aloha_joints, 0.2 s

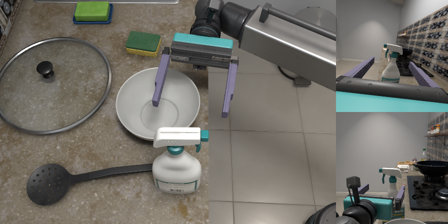R joints -59 90 321 90 -112 90, 212 765 211, -99 15 0, 15 99 0, 128. Torso joints 596. Camera -135 766 779, 50 6 -86, 6 -100 -4
[-1.037, 1.575, 0.321, 1.576, -1.952, 1.575, 1.00, 0.596]

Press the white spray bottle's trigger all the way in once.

[-1.045, 1.576, 0.320, 1.575, -1.950, 1.575, 1.00, 0.596]
